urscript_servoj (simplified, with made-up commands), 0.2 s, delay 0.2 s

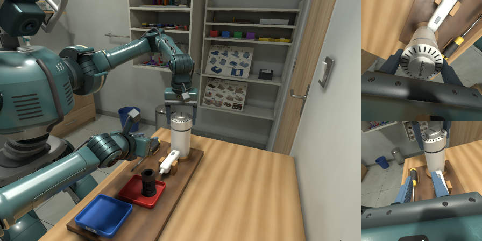R joints 72 33 -84 111 -76 25 -32, 387 104 166, -2 94 -35, 100 1 -1, 41. L joints 122 50 -120 107 104 -85 159, 438 260 172, 0 11 -99, -95 -31 -3, 80. Torso joints 365. Base. Camera 691 -402 508, -32 84 -43, 93 37 3
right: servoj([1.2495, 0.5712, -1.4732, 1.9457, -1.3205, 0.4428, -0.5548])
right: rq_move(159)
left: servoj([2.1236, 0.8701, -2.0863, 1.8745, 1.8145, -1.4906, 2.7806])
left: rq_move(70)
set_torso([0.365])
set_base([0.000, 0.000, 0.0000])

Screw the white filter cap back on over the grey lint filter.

right: servoj([1.2480, 0.5725, -1.4718, 1.9459, -1.3186, 0.4435, -0.5577])
left: servoj([2.0747, 1.0020, -2.0348, 1.8610, 1.8929, -1.3925, 2.6659])
left: rq_move(101)
